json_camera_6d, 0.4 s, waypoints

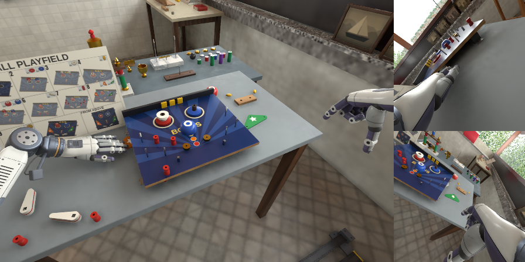R 362 -1 472, 0 72 70, -32 -66 68, 72, tips 15 -12 123, 15 106 123, 6 43 75, -10 40 66, -21 39 59. L -339 113 688, 16 57 80, -90 41 -12, 27, tips 55 -104 75, 26 -144 96, 4 -148 107, -17 -141 103, -40 -123 85. Base. Head -13 44. Camera 1334, 0 -72 -70
{"right": {"position": [0.362, -0.001, 0.472], "rotation": [-0.949, 0.217, -0.230, -0.317, -0.660, 0.681], "gripper": 0.072, "thumb": [0.015, -0.012, 0.123], "index": [0.015, 0.106, 0.123], "middle": [0.006, 0.043, 0.075], "ring": [-0.010, 0.040, 0.066], "little": [-0.021, 0.039, 0.059]}, "left": {"position": [-0.339, 0.113, 0.688], "rotation": [0.397, 0.708, -0.584, -0.904, 0.411, -0.117], "gripper": 0.027, "thumb": [0.055, -0.104, 0.075], "index": [0.026, -0.144, 0.096], "middle": [0.004, -0.148, 0.107], "ring": [-0.017, -0.141, 0.103], "little": [-0.040, -0.123, 0.085]}, "base": [0.000, 0.000, 0.000], "head": [-0.221, 0.769]}

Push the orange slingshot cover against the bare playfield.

{"right": {"position": [0.361, -0.001, 0.472], "rotation": [-0.946, 0.226, -0.232, -0.324, -0.654, 0.683], "gripper": 0.072, "thumb": [0.015, -0.013, 0.123], "index": [0.015, 0.107, 0.123], "middle": [0.006, 0.043, 0.074], "ring": [-0.010, 0.040, 0.066], "little": [-0.021, 0.039, 0.060]}, "left": {"position": [-0.349, 0.098, 0.667], "rotation": [0.393, 0.702, -0.595, -0.910, 0.389, -0.142], "gripper": 0.026, "thumb": [0.055, -0.104, 0.075], "index": [0.027, -0.143, 0.097], "middle": [0.005, -0.149, 0.107], "ring": [-0.017, -0.144, 0.098], "little": [-0.040, -0.123, 0.086]}, "base": [0.000, -0.001, 0.000], "head": [-0.221, 0.769]}
